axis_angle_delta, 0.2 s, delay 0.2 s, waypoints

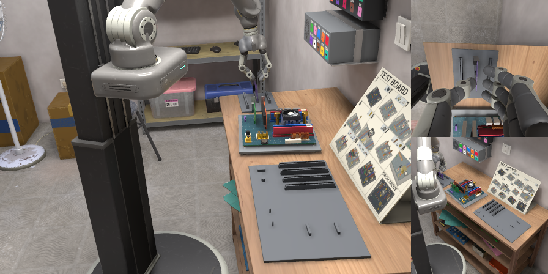R 284 570 115, 10 5 -99, 92 36 11, 11, tips 0 -18 176, 30 16 178, 0 16 178, -30 16 178. Base. Camera 713 -1104 717, -33 83 -46, 94 34 -7

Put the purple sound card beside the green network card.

position: 0.0 0.0 -3.2; gripper: 1.1; thumb: 0.0 0.1 0.0; index: 0.0 -0.1 0.0; middle: 0.0 0.0 0.0; ring: 0.0 -0.1 0.0
base: 0.0 0.0 0.0
